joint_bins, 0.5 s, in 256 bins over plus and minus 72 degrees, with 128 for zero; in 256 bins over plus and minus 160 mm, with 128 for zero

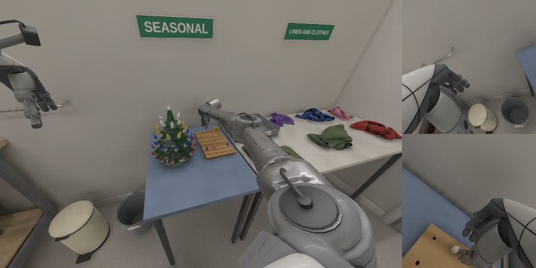R joints 63 56 -60 41 71 -48 22, 815 -620 79, 0 0 -100, 94 -34 0, 23, tips 15 31 134, 25 70 135, 6 70 135, -11 44 71. L joints 105 51 -59 87 -101 96 -123, 629 72 443, 0 0 -100, -100 0 0, 104, tips 9 10 133, 25 -112 135, 6 -113 135, -11 -113 131. Torso joints 671. Base. Head -37 33. Camera 128 -56 590, 66 -51 -55, -61 -80 0

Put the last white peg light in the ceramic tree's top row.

126 127 128 127 127 130 128 52 128 130 128 128 128 128 128 126 128 128 128 128 128 128 128 128 128 128 128 255 128 128 128 128 128 128 128 128 128 128 128 128 128 128 128 128 128 128
